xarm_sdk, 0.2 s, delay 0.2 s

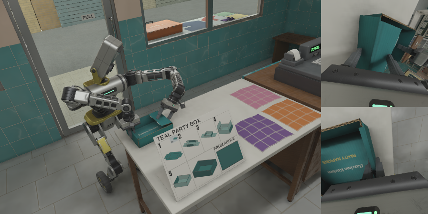R 451 -65 879, 0 -1 -100, -14 -99 1, 8. L 481 148 902, -9 -64 -76, -11 -75 65, 72. Base. Camera 1429 -540 1732, -69 49 -54, 63 77 -10
right.set_servo_cartesian([450.9, -65.1, 879.0, 179.2, -0.2, -7.9])
right.set_gripper_position(65)
left.set_servo_cartesian([481.3, 147.5, 902.2, 139.4, -0.5, -8.2])
left.set_gripper_position(560)
base.move(0.0, 0.0, 0.0)

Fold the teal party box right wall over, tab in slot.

right.set_servo_cartesian([450.2, -64.4, 876.0, 178.4, 0.1, -7.9])
right.set_gripper_position(46)
left.set_servo_cartesian([481.5, 147.9, 897.9, 144.9, -0.2, -8.2])
left.set_gripper_position(506)
base.move(0.0, 0.1, 0.0)
